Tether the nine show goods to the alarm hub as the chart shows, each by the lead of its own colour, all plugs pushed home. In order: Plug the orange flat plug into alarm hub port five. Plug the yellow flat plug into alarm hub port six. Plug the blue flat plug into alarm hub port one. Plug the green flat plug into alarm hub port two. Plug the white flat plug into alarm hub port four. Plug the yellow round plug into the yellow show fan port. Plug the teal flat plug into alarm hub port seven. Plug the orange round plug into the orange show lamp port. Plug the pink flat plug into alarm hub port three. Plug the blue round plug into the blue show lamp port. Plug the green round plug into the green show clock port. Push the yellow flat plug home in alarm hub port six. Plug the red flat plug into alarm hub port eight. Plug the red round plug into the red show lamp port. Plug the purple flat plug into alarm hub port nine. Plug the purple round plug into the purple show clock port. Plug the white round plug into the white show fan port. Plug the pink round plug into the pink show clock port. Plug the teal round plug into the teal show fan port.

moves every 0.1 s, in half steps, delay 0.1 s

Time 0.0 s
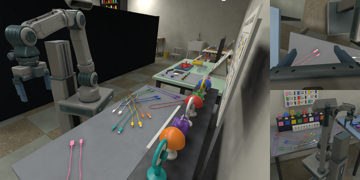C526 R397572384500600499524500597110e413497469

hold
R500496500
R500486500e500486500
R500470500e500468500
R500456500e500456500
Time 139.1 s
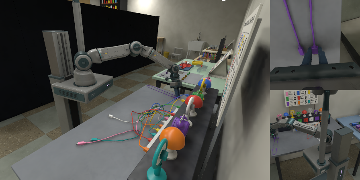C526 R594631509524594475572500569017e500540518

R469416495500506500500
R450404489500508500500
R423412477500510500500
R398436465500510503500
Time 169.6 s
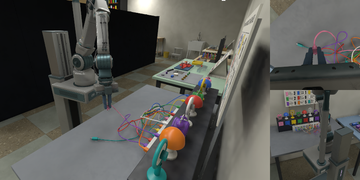C526 R471598409506599491582500558012e447473467

R587490612504450504500
R588494613503470503500
R590500615501482501500e516500556
R591500613501486499500e520502555
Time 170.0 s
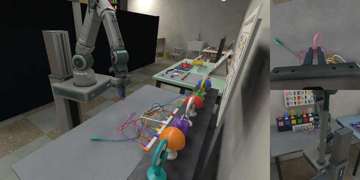C526 R486596429506600494564501577012e447471475

R592500612500488497500
R595498606500492497500
R601498603497494494500
R608498599496494493500
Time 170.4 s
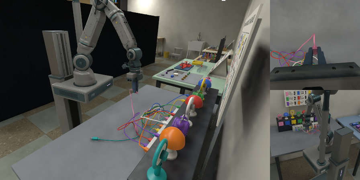C526 R506596452508600494558501581012e451472487

R613498593494496489500
R617498586493498487500
R623496577493500487500
R628492568491500486500
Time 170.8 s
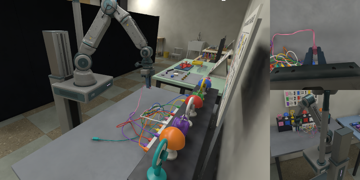C526 R532596474516598489556501583012e462479501

R634490550491500486500e554550554
R640490533491500483500e561558543
R646488514491500483500e566564529
R644488501490498485500
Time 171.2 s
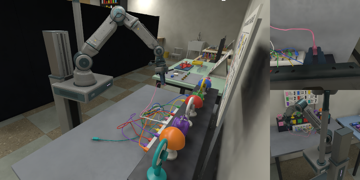C526 R557594482524596483557500583012e471488509

R634494486493498487500
R621504474495500490500
R599516462
R579528457
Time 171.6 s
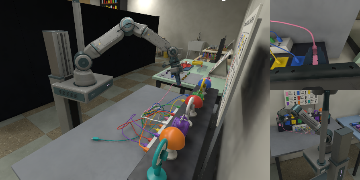C526 R587594479531593479556500583012e489507509

R560534457
R546530463
R526518478
hold
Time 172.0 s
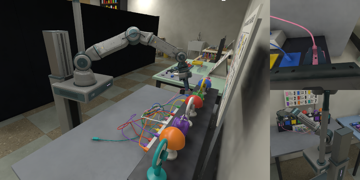C526 R596600472531593479556500583012e496517503

hold
hold
R507498493499500499500
R517498488497498497500
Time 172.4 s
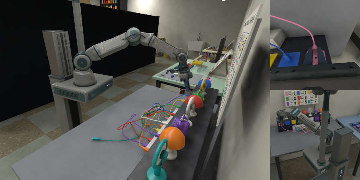C526 R597600472532592479556500583012e497519502

R518498487
R517500488
R517500488
R522502485
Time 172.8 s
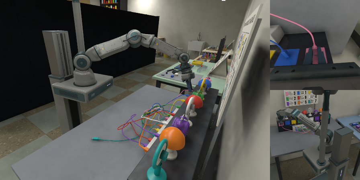C526 R601600469532592478556500583012e499522499

R519502488
hold
R504502498
R497502503
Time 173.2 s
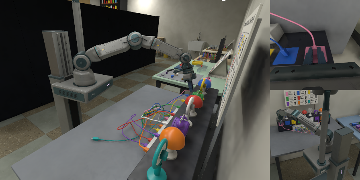C526 R602600469532592478556500583012e500524498

R496502504
hold
hold
R497502500501500501515
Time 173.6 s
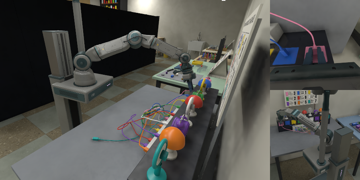C526 R602600469533592478556500583012e499522499

R497502503501500501514
R497500503500500500500
hold
R496496499
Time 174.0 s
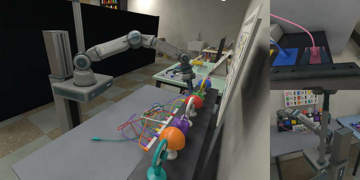C526 R601600470533592478555500583026e499522499

R486484506501500501500
R469470515503502506500
R445454517506504508500
R424450505507506510500
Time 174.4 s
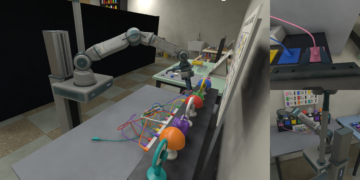C526 R597596471531593479556500583026e497518500

R406458472507510510500
R395472439506514508500e449426490
R392482420506516508500e451434482
R390486416506516508500
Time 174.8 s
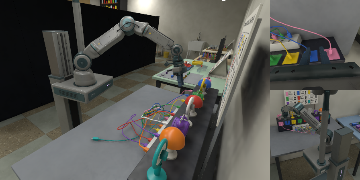C526 R574588462523596482563500577026e484498500

R394490411506516508500
R397496405506518508500
R401500404506518508500
R405500402506518505500
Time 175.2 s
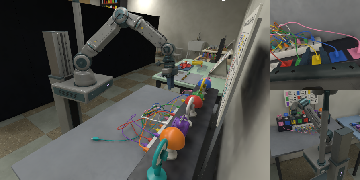C526 R553587442516597483572500569026e476489491

R407502404506518505500
R412504409506516505500
R430502429504512504500
R450502451503510503500
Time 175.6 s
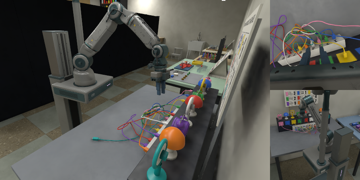C526 R537587425512598486579500561026e472485483

R477500475
hold
R500500500
hold
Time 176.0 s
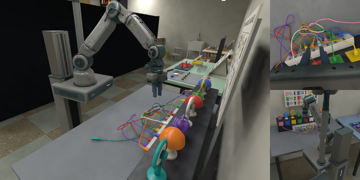C526 R533587421511598486581500559026e471484479

R496500499499502501500
R484500491499514501500
R465500478499530499500
R437500462494554497500e498496517
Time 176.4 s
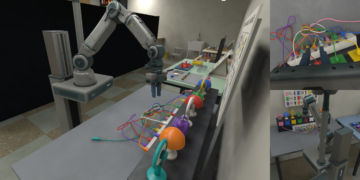C526 R529587419509598484587500550026e471484480

R412502450491572497500e501498523
R402504446491580497500e506504520
R398506442492584500500
R396510444492586500500
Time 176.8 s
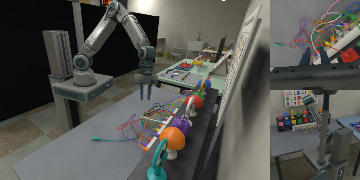C526 R510588407499597477600500496026e472485484

R397514446492584503500
R398522448492584503500
R398530451492584506500
R400536455492586506500
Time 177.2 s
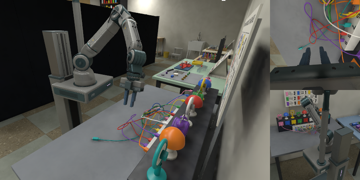C526 R491592397485596477584500445026e477489483

R401538456493584507500
R401542456496584507500
R404552459496582507500
R411572466497570506500
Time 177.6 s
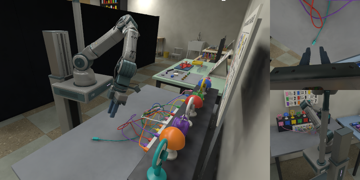C526 R468602387467594490529500404026e489506470

R426588474497556506500
R444582483499540504500
R466560490500526503500e513554457
R484532496
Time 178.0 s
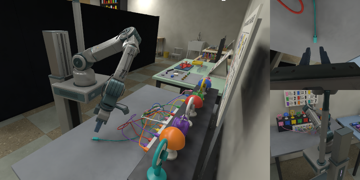C526 R456617383462593500499500400026e493517458

hold
hold
R500498500500500500500
hold
R497502500
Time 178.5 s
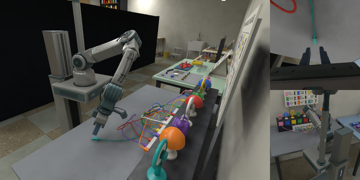C526 R455619382462593501496500400026e494521456

R496516502500502500500
R496534502500504500500
R496548499500506500500
R497550500
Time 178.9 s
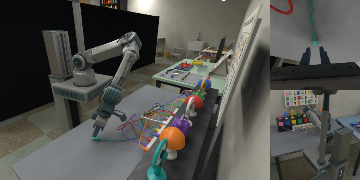C526 R454625383462592503494500400026e494525453

R497540500
R499524501
R500510500
hold
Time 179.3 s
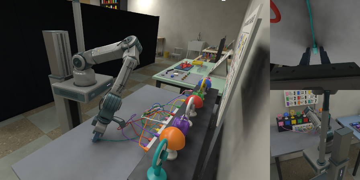C526 R454631383462592503493500400026e495528451

hold
R500500500500500500474
hold
hold
hold
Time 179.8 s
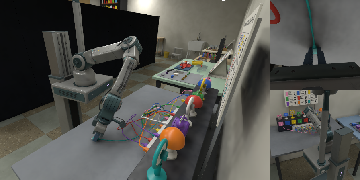C526 R454631383462592503493500400012e495528451

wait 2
R502484489500486500500
R506468476500470500500
R512450461500452500500
R516440451500438500500
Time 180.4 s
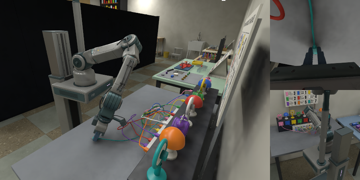C526 R455627379462593497507500400012e493523452

R517440447500432500500
R515448449500430500500
R520460450500430500500
R521468451500430500500
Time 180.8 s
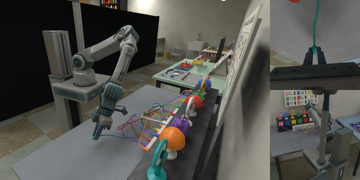C526 R459616369468593480554500416012e486511452

R521472451500430500500
R523472453500430500500
R523472455500430500500
R523472455500430500500
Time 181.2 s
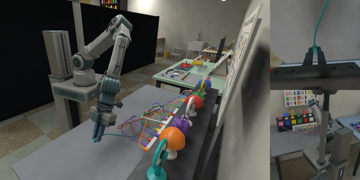C526 R463610360480592468585500447012e478502448

R523472455501430499500
R523472455501432499500
R524474457501434499500
R528478458501436499500
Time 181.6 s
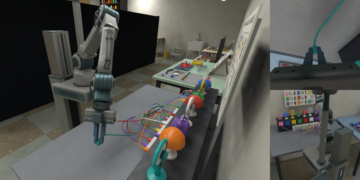C526 R469604349500592462600501501012e458492437

R531480458500440500500
R531482458500444500500
R531484461501448499500
R531486461501448499500
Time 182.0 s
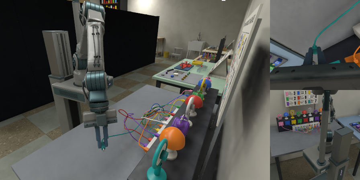C526 R475600342514592464592501538012e448492430

R531488461501448499500e468526459
R533490462500450500500e476532458
R538494462500456500500
R543498461500462500500
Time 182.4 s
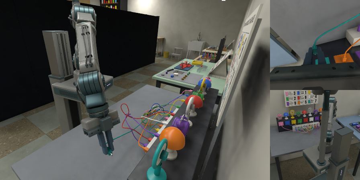C526 R481597334526593472572500569012e441497421

R546506463501474499500
R547510467500488500500
R543512472499494499500
R538512478
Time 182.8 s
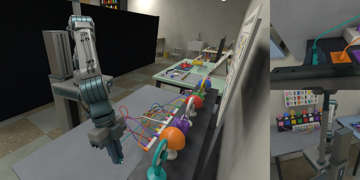C526 R491598326531593479558500582012e442507413

R521508487
R508502494
hold
hold
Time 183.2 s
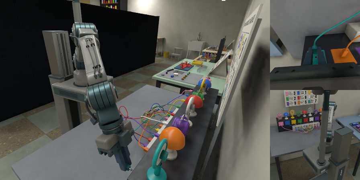C526 R496599323532592478556500583012e445513410

hold
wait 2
R510500493499500499500
R518500487496500496500
R521500487
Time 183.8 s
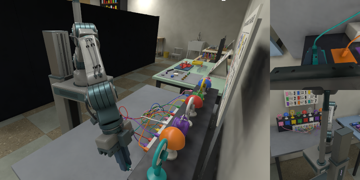C526 R497599322532592478557500582012e446514410

R517498488
R518498487
R521498484
R519500485499500499500
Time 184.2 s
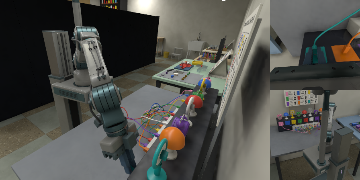C526 R500599320533592478556500583012e448518409

R512500490
R503500497
R499500501
R497500503
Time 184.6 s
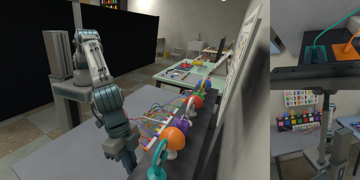C526 R501599320533592478556500583012e448518408

hold
R496498502
hold
R497498503500500500514
hold
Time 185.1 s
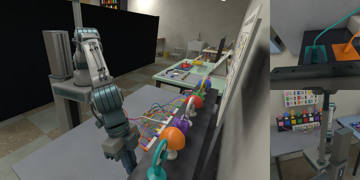C526 R501599320534591477556500583012e447517409

hold
hold
R497498500501500501500
R485484510503500503500
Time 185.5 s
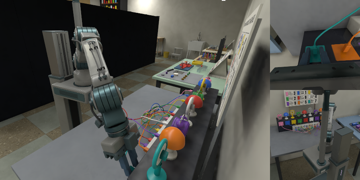C526 R501599320534591476557501583026e447517409

R474468525506500505500
R472452553506498508500
R485448582506498508497
R518460613
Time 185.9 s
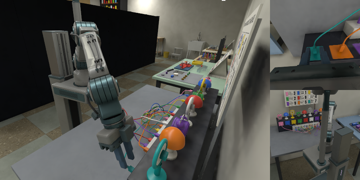C526 R496592327530593480556500583025e445504416

R548478633
R565490641
R569490639
R575492636
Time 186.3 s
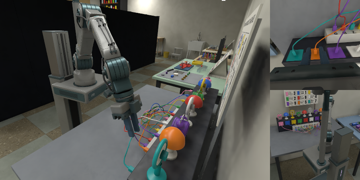C526 R504588351529594480556500583023e448492429

R580496633
R586498630
R587500626
R587500626
